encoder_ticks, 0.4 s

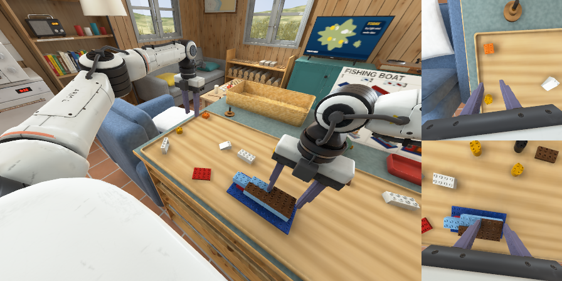R joints 115 10 -110 95 -66 74 80, 415 3 70, 0 1 -100, -4 -100 -1, 66. L joints 105 45 -109 44 103 -92 1, 573 483 87, 0 0 -100, 7 -100 0, 45. Torso joints 274. Base. Camera 138 50 431, 61 45 -65, 59 -80 0
3355,2166,800,3131,1297,2889,2954,66,3244,2565,805,2549,3224,1002,2061,45,274,0,0,2048

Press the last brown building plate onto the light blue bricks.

3366,2170,807,3119,1306,2907,2941,61,3244,2565,805,2549,3224,1002,2061,45,274,0,0,2048
